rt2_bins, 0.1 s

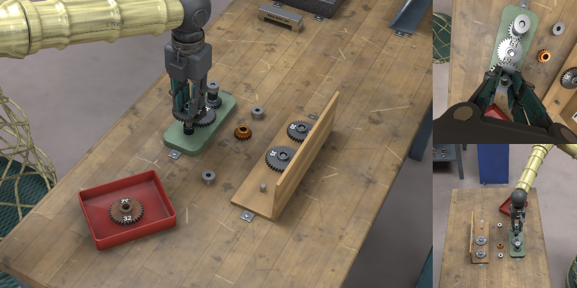R 739 81 107, 1 0 -100, 100 0 1, 23. Base. Camera 1271 -795 1042, -33 61 -72, 87 49 2

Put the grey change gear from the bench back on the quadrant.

0 128 128 126 128 128 128 255 128 128 128
